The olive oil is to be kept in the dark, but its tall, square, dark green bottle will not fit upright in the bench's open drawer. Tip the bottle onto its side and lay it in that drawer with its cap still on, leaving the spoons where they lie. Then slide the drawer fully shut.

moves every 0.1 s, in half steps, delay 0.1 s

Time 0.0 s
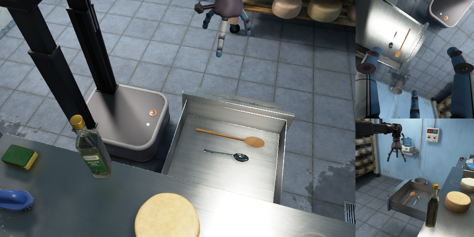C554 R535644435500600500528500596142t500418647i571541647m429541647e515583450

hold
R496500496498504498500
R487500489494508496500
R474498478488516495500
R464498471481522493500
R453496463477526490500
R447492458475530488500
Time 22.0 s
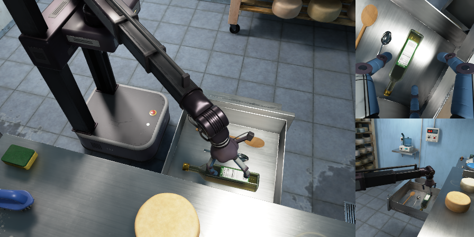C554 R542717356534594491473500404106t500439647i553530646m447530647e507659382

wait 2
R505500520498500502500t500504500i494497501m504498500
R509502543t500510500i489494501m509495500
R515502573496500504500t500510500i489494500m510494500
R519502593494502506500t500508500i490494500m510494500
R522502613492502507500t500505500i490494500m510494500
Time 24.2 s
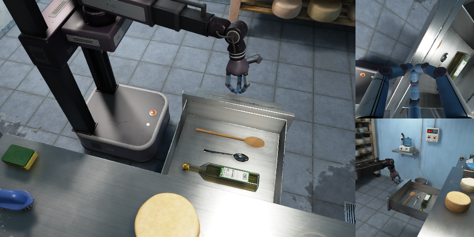C554 R559717443514595473469478407004t500487645i507504644m492504644e528659471

R509500535t500504498i492496496m508496496
R503500518t500499501i501501501m499501501
Rt500504499i496498498m504498498
Rt500497503i506504503m495504503
Rt500498502
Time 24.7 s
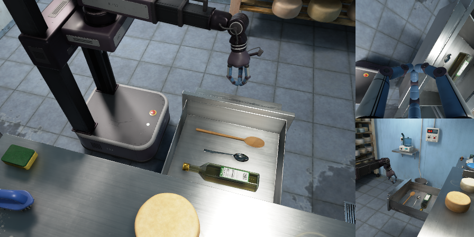C554 R561717451513595471469476408003t500488645i507504644m493504644e530659479

hold
R500504500
R500518500e502518500
R500536500e502536500
R500554500e502548498
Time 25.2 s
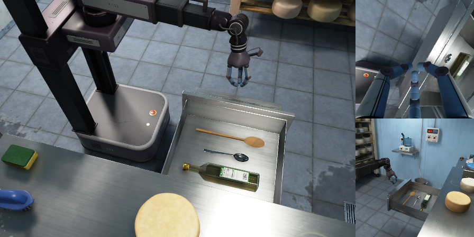C554 R561718451513595471469476408011t500486647i512507646m489506646e530660479

R500564500e504556496
R500566500e504556496
R500558500e502556500
R500544500e500544502
hold
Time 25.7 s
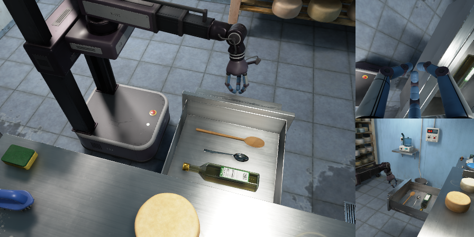C554 R561730451513595472469477408011t500486647i512507646m489506646e530671478

hold
hold
hold
R495498482500500502500
R490500467
R486500451
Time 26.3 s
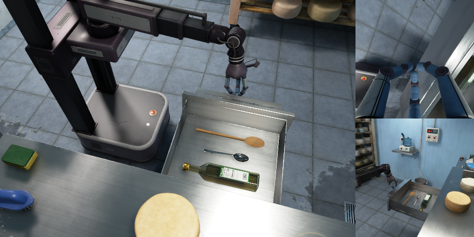C554 R561733451513595471469476408011t500486647i512507646m489506646e530674478

R484500441498500502500
R481498427
R473500404498500504500m498505501
R467500380498500504500i502506502m498509502
R462500368i503508503m498510503
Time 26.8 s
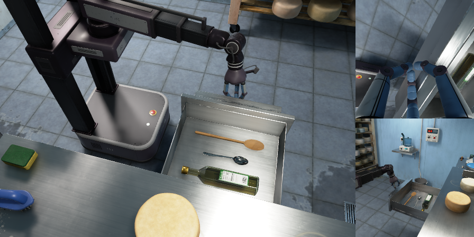C554 R558732440511595470469475408009t500486647i511500645m488497645e528674470

R460500363498500504500i502511503m498512503
R460500361498500504500i502513503m498514503
R462500360498500504500i502514503m498514503
R462500362498500504500i503512504m499514503
R462498364498500504500i504513503m499514502
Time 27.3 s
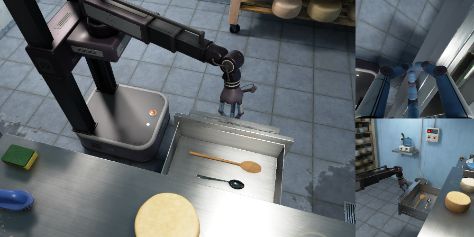C554 R550732415508595469469473409010t500486647i511502645m486501646e524674448

R462498364498500504500i503514503m500514502
R462498362496500506500i503514503m501515502
R462498360i503514503m501515501
R462498358496500504500i504514503m502516501
R462498360496500504500i504514502m503516500
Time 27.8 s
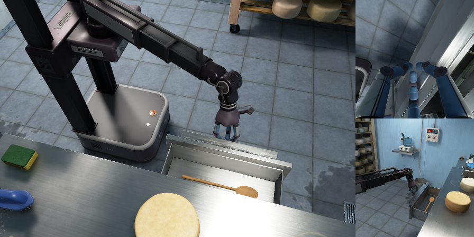C554 R543732391506595468469471409011t500486647i511505646m486504647e521674425

R462498360
R462498362496500506500m503515501
R464498370
R467498382496500504500i504511502
R473498400i504510502m503512501
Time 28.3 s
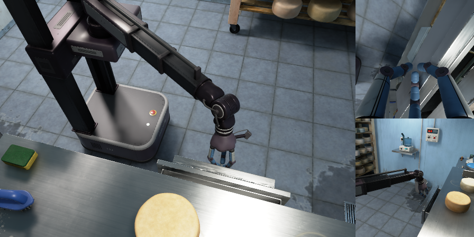C554 R535732363502594467470469410013t500486647i512509647m487509647e518674402

R478498415496498502500i504509502m503511500
R483498433m502510500
R486498447i504508502m502510500
R489498457498500502500i504507501m502509500
R491498465i503506501
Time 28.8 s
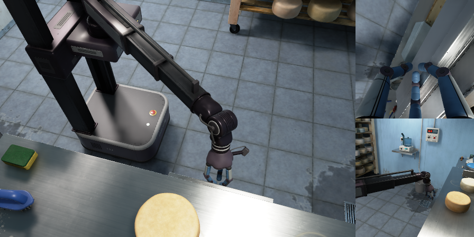C554 R531732348501594465470467410014t500486647i513510647m489510647e515674389

R492500467i503505501m501508500
R494500466i503507502
R494502468m501512501
Ri503511503m501514502
R494502472i504513503m501516502
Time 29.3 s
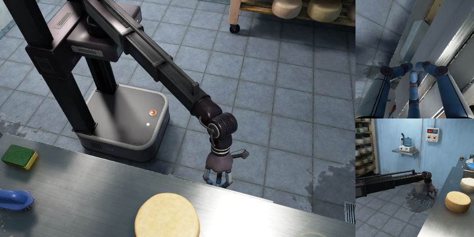C554 R530731345501594465470466411009t500486647i512503646m488503645e515674387

hold
Ri504515504m501517503
Rm500518503
R493504488i504516504m500519503
R493504515i504517503m500520502
R493504547t500495500i508520502m495524502
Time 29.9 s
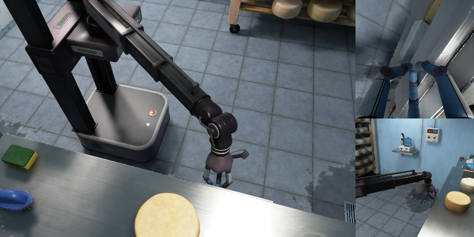C554 R530731345501593464470466411009t500486647i513503646m488503646e515674387

R496500581t500489500i512521500m487524501
R499500602t500485500i517518498m479521500
R506500606t500483500i514502498m482507499
R506500588t500482500i512497499m485497499
R505500566t500482500i511497500m487496500
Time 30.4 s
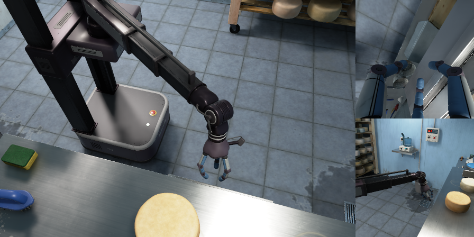C554 R529732360501593464470466411057t500471647i529527647m473531647e513674402

R503500542t500482500i513502500m485498500
Rt500482500i515506500m484503500
Rt500482500i516508500m483506500
Rt500482500i516509500m484508500
Rt500485500i516509500m484509500
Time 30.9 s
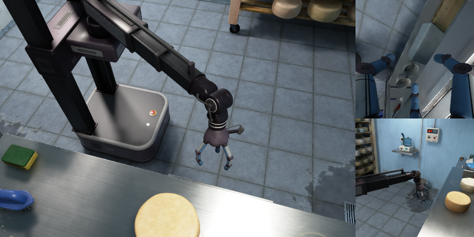C554 R530732370501594465471466410092t500445647i546527647m454528647e513674410

Rt500482499i516509499m484509499
Rt500488500i512507499m488507499
Rt500493500
Rt500497500
hold
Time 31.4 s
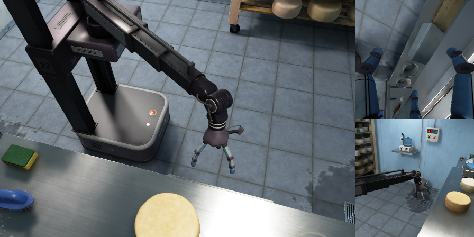C554 R530732369501594465471467410142t500419647i570541646m430541646e513674410

hold
hold
hold
hold
hold
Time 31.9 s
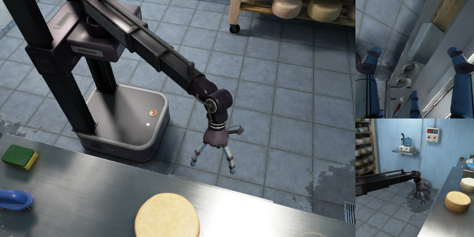C554 R530732369501594465471467410142t500418647i571541646m429541646e513674410

hold
hold
hold
hold
hold
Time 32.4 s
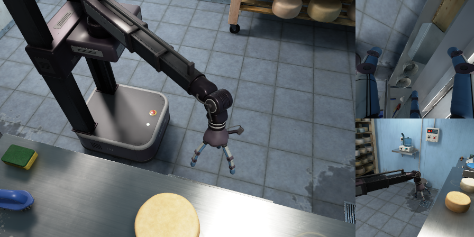C554 R530732369501594465471467410142t500418647i571541646m429541646e513674410

done
